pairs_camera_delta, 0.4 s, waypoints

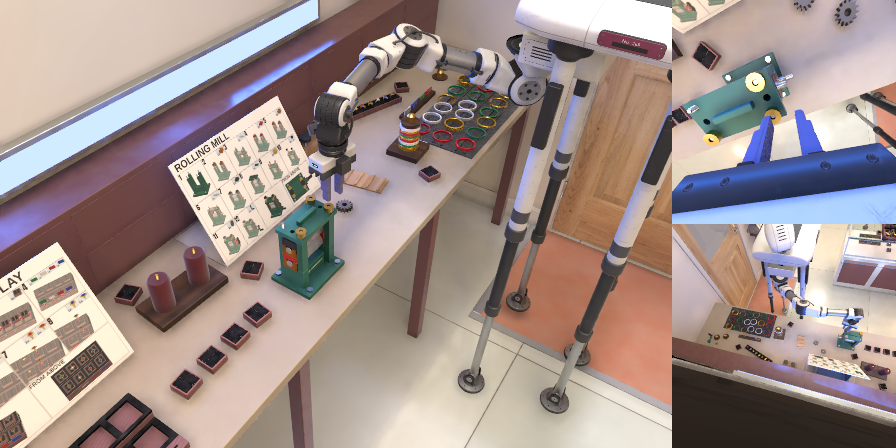R -8 -77 1419, 0 75 66, 70 -47 54, 30. Base. Camera 1110, 0 -75 -66

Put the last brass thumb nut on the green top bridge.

position x=+0 y=-1 z=+0 rotation rx=-0.1 ry=+0.0 rz=+0.0 | base forward=+1 left=-59 turn_left=+0.0
